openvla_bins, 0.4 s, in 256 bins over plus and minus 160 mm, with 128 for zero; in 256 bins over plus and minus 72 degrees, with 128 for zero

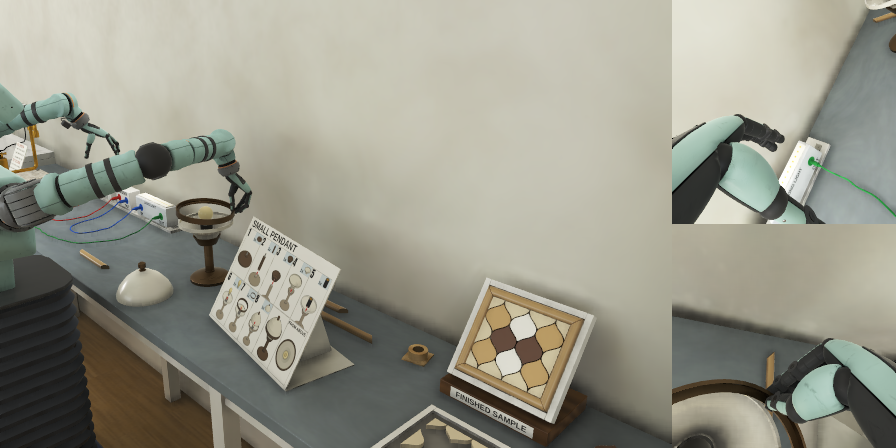R -305 -46 1897, -34 90 27, 94 30 18, 0, tips 13 34 104, 18 43 106, 6 45 105. L -807 -239 2163, 0 94 35, -94 13 -32, 81, tips 12 10 103, 18 -89 104, 4 -89 105. Base. Camera 845, 0 -94 -35

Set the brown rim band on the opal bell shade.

129 139 132 127 127 131 0 128 128 128 128 128 128 128 128 128 128 128 128 128 128 128 255 128 128 128 128 128 128 128 128 128 128 128 128
